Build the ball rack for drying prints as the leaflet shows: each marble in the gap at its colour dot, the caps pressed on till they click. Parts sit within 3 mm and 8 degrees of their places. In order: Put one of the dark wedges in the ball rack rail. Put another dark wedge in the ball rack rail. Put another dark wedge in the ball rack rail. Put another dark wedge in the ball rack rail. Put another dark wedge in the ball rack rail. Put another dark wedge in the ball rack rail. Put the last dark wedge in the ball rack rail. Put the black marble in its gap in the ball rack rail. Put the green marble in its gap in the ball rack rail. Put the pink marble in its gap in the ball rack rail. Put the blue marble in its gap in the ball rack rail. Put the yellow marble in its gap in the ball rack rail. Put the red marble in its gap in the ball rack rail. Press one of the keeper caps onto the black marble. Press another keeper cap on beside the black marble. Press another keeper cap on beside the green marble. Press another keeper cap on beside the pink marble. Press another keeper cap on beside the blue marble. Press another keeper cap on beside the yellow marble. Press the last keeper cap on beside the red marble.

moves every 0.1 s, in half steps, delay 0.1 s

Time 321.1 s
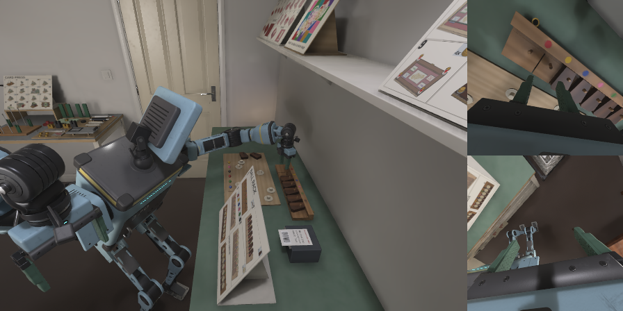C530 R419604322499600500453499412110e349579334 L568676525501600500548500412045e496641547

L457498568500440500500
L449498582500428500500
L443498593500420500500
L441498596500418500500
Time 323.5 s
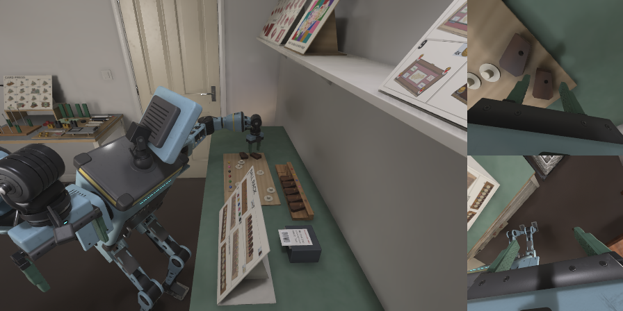C530 R419604322499600500453499412110e349579334 L533688582500600500580500560058e455637576

L498528499500498500500
L498526499
L500518500
hold
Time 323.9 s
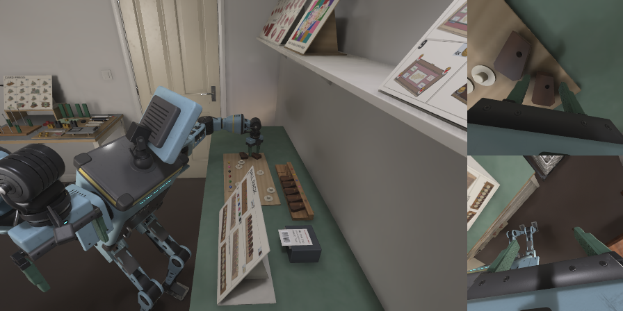C530 R419604322499600500453499412110e349579334 L532693582500600500579500561058e455637576

L500502500
L500500500500500500460
L500500500500500500460
L500500500500500500460
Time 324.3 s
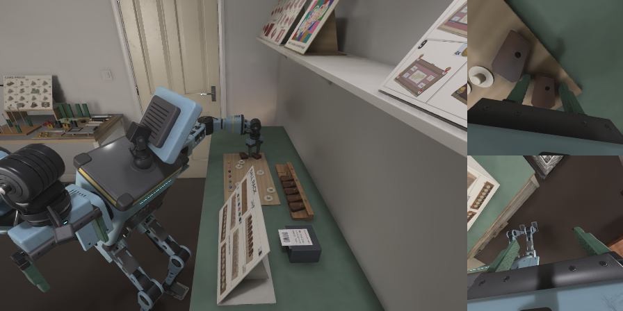C530 R419604322499600500453499412110e349579334 L532694582500600500579500561051e455637576

L500500500500500500460
L500500500500500500490
L500500500500500500490
L500500500500500500490
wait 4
L500486500
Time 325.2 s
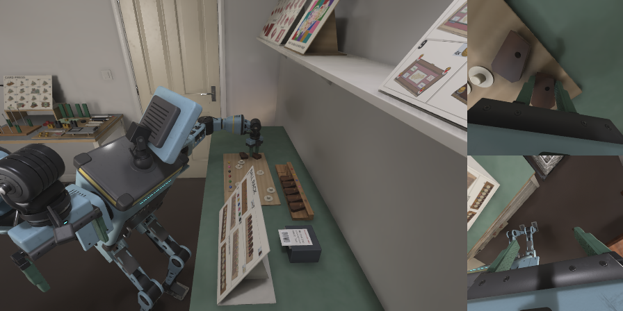C530 R419604322499600500453499412110e349579334 L532694582500600500579500561039e455637576

L500470500
L502456497
L506446492500502500500e512506497
L515454481500518500500
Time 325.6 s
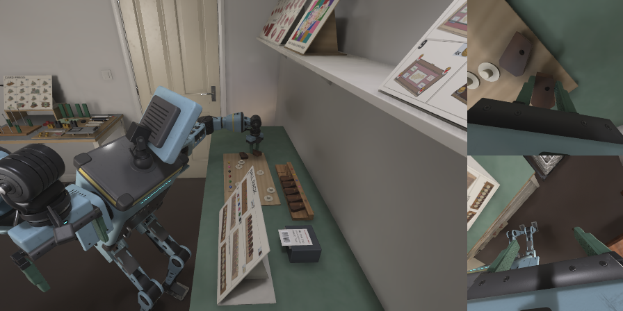C530 R419604322499600500453499412110e349579334 L533687581500600500579500561039e455636576

L525468468499536502500
L538476451500554503500
L549478437502564501500
L547484440500556500500
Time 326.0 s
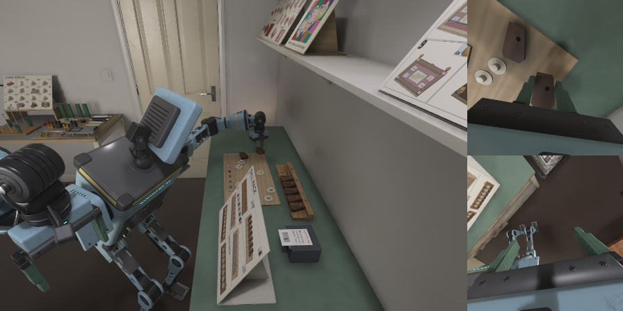C530 R419604322499600500453499412110e349579334 L539679573500600500594500533039e461638574

L536490454499542502500
L533494457499546502500
L537496453500560500500
L547498440500574500500
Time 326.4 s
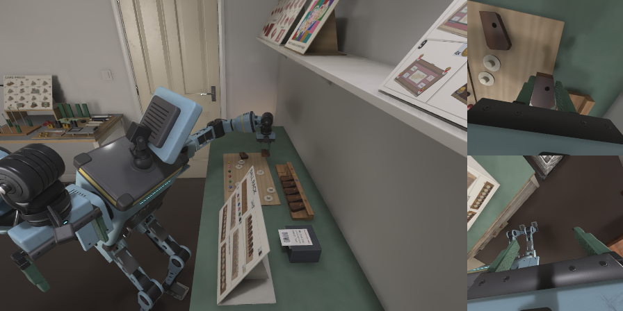C530 R419604322499600500453499412110e349579334 L549677561500600501599500488039e474639567

L555500429499584502500
L558502426500586500500
L554504430498584499500e553500455
L543504442498572499500
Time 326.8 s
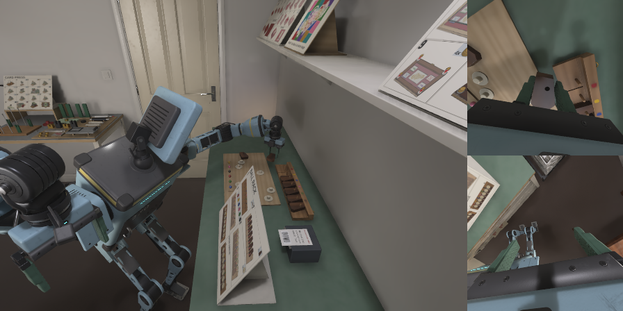C530 R419604322499600500453499412110e349579334 L559677547500600501578500437039e484641560

L533502455500556500500
L533506457500546500500
L539510449500544500500
L547516440499554502500
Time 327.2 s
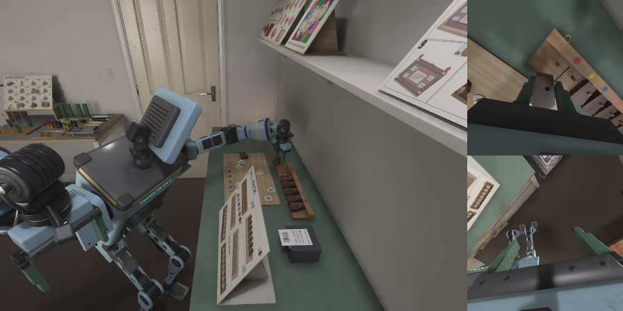C530 R419604322499600500453499412110e349579334 L567678536500600500545500411039e492641551

L549520437499562502500
L537516453500550500500
L520512470500532497500
L510506487498516499500
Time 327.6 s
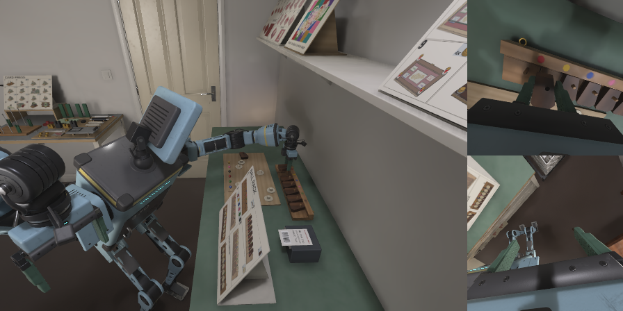C530 R419604322499600500453499412110e349579334 L577681524501600500506500400039e501642538

hold
hold
hold
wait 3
L500502500
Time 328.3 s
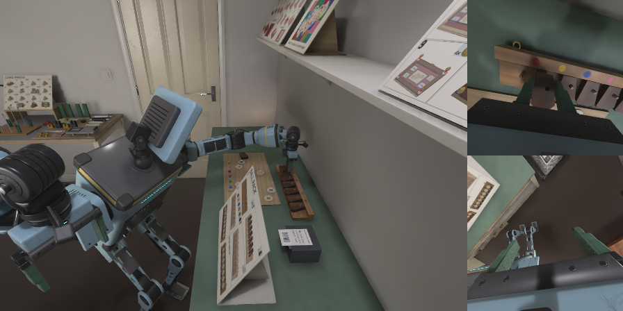C530 R419604322499600500453499412110e349579334 L577682524500600500504500400039e502642537

L500506500
L500510500
L500512500502498501500
L500512500
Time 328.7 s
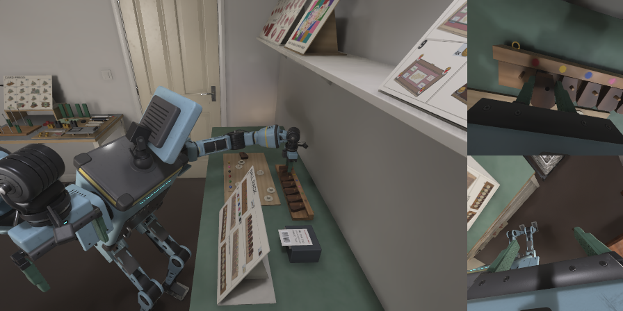C530 R419604322499600500453499412110e349579334 L577684524500600500504500400039e502643537

L500512500
L500510500
L500510500
L500512500
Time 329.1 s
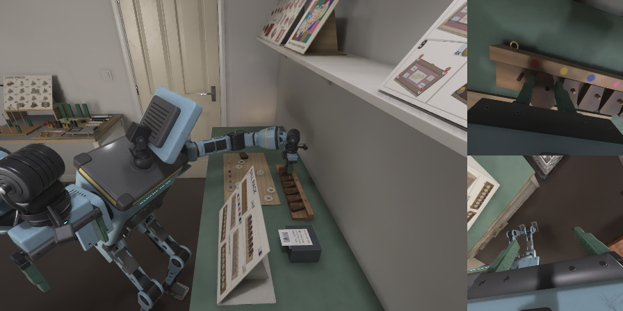C530 R419604322499600500453499412110e349579334 L577686524500600501505501400039e502644537

L500512500
L500510500
L500510500
L500512500
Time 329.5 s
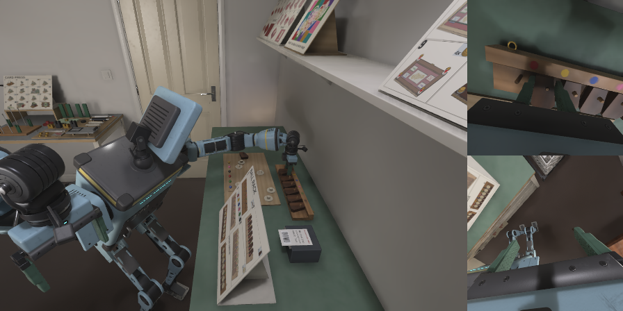C530 R419604322499600500453499412110e349579334 L577689524500600500505500400039e502645537

L500512500
L500508500
hold
hold
L500502500500500500510
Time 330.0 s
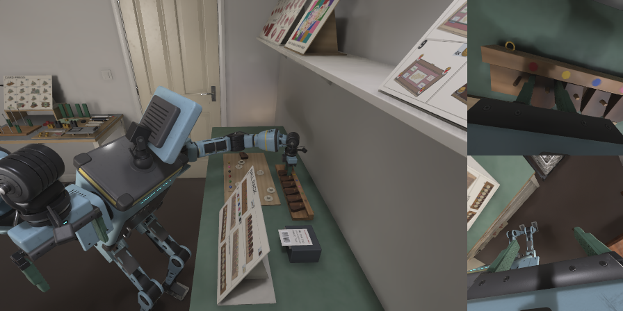C530 R419604322499600500453499412110e349579334 L577690524500600500505500400039e501645537

L500502500500500500508
hold
hold
L500494500
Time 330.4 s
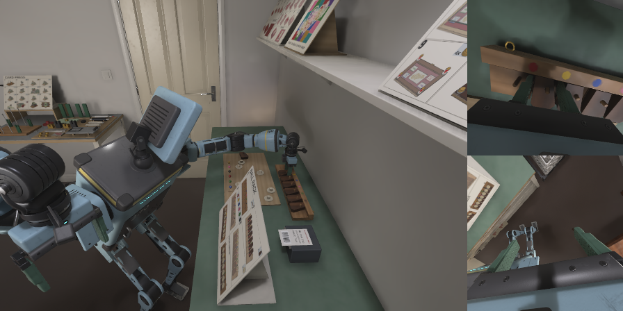C530 R419604322499600500453499412110e349579334 L577691524500600500505500400047e501645538

L500482500
L499464502
L495442504
L480440520500488500500
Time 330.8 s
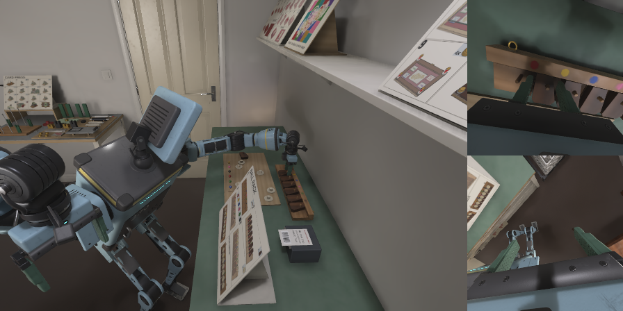C530 R419604322499600500453499412110e349579334 L577685524500600500505500400047e501642538

L457458542500466500500
L435476564500448500500
L420488577501438498500
L411492585501432498500
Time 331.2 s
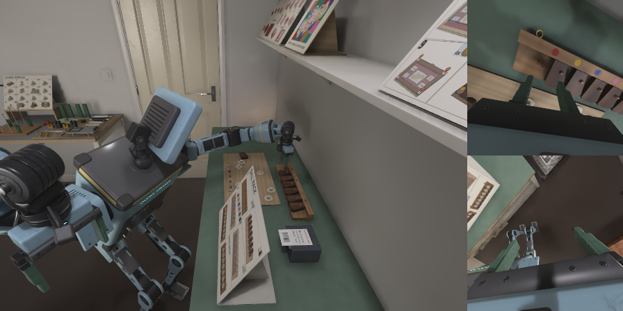C530 R419604322499600500453499412110e349579334 L568677532500600500527500404047e495641548

L408494586500430500500
L408498586500430500511
L410500587500432500500
L410500587500430500500e401482555
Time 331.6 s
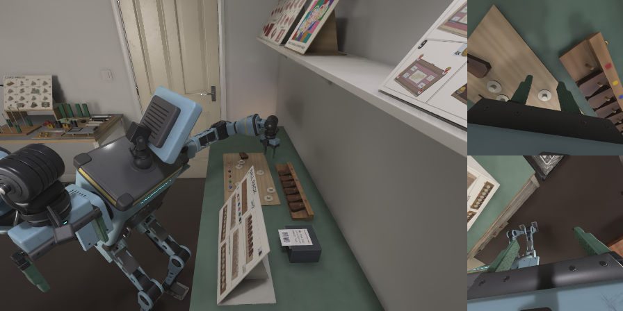C530 R419604322499600500453499412110e349579334 L549676550501600501571500430057e475640567

L411502585500430500500e402488545
L413512582500434500500e403490536
L417524577500438500500e410492528
L427534568500446500500
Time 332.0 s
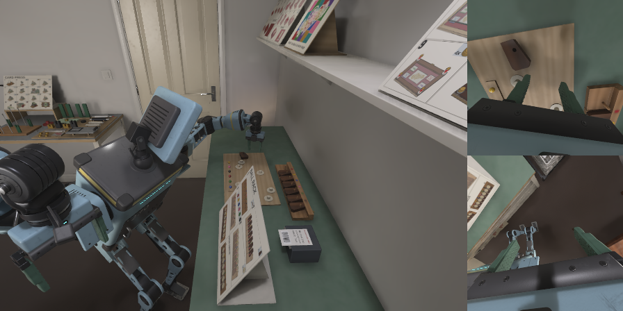C530 R419604322499600500453499412110e349579334 L527678571501600501598500480058e448636578

L440540557500456500500
L454538543500468500500
L471526528500478500500
L485512516500488500500
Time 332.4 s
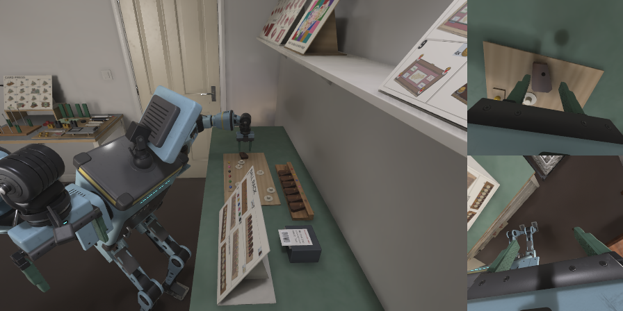C530 R419604322499600500453499412110e349579334 L515686582501600500599499511058e437635580

hold
L499500502
hold
hold
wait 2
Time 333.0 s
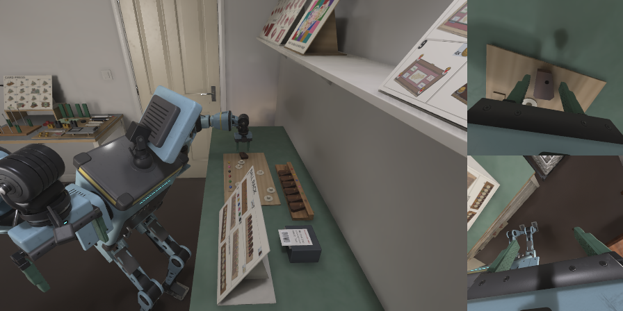C530 R419604322499600500453499412110e349579334 L514687584500600500599500514058e436635580

hold
L500506497499496502500
L500514497499492502500
L501524498
L501530498500498500500
L501526498
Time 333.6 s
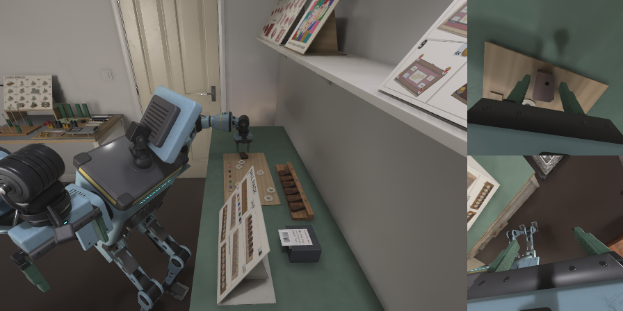C530 R419604322499600500453499412110e349579334 L514690583500600500598500518058e436635580

L500518500
hold
L500502500
L500500500500500500460
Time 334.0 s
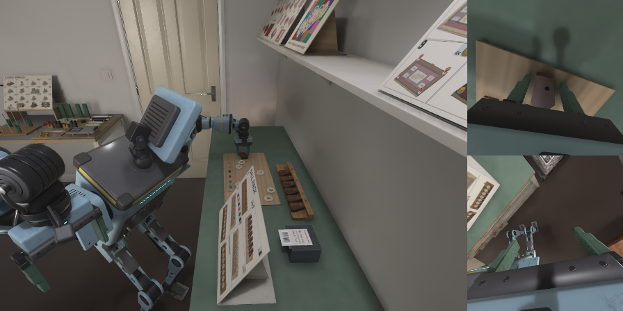C530 R419604322499600500453499412110e349579334 L514694583500600500598500518058e437635580

L500500500500500500460
L500500500500500500460
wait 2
L500500500500500500460
L500500500500500500490
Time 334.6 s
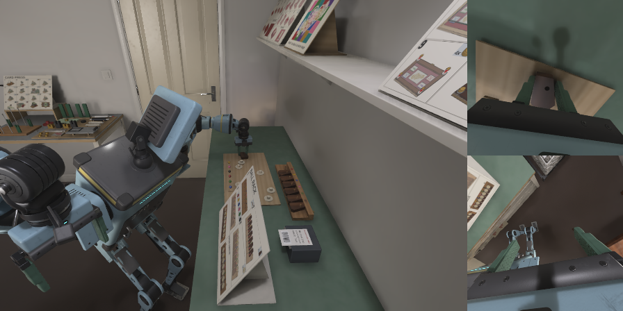C530 R419604322499600500453499412110e349579334 L514694583500600500598500518039e437635580

L500500500500500500490
L500500500500500500490
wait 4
L500488500e500506500
L500474500e500506500
L504452495500502500500e506498499
